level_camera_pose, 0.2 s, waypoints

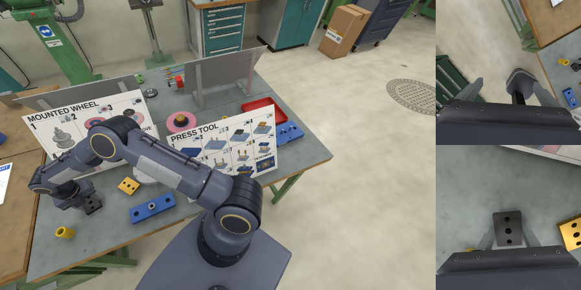R -507 723 229, 0 100 0, 78 0 62, 56. L -600 412 -209, 0 100 0, 23 0 97, 110. Base. Head -52 55. Camera 739, 0 82 58, 100 0 0
R373681307500600500578500562056 L350603198500600500523500597110 B500500500 E500500

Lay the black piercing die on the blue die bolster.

R373681307500600500578500562046
